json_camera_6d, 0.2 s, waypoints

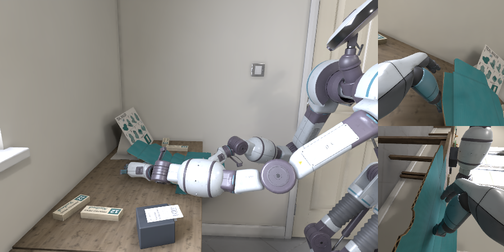R 41 230 1323, -83 42 36, -34 13 -93, 90, tips 17 2 153, 29 113 154, 6 113 154. L -238 211 1261, -7 21 98, 100 2 7, 119, tips 20 13 152, 30 -130 154, 6 -130 154. Base. Camera 1333, 1 -97 -24
{"right": {"position": [0.041, 0.230, 1.323], "rotation": [0.444, 0.895, -0.033, -0.337, 0.133, -0.932], "gripper": 0.090, "thumb": [0.017, 0.002, 0.153], "index": [0.029, 0.113, 0.154], "middle": [0.006, 0.113, 0.154]}, "left": {"position": [-0.238, 0.211, 1.261], "rotation": [0.004, -0.978, 0.209, 0.997, 0.019, 0.071], "gripper": 0.119, "thumb": [0.020, 0.013, 0.152], "index": [0.030, -0.130, 0.154], "middle": [0.006, -0.130, 0.154]}, "base": [0.000, 0.000, 0.000]}

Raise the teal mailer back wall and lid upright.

{"right": {"position": [0.041, 0.242, 1.327], "rotation": [0.462, 0.886, -0.047, -0.336, 0.126, -0.933], "gripper": 0.093, "thumb": [0.039, 0.000, 0.153], "index": [0.034, 0.113, 0.155], "middle": [0.006, 0.113, 0.154]}, "left": {"position": [-0.232, 0.197, 1.270], "rotation": [0.025, -0.966, 0.257, 1.000, 0.026, 0.000], "gripper": 0.119, "thumb": [0.025, 0.014, 0.152], "index": [0.030, -0.130, 0.154], "middle": [0.006, -0.130, 0.154]}, "base": [0.000, 0.000, 0.000]}
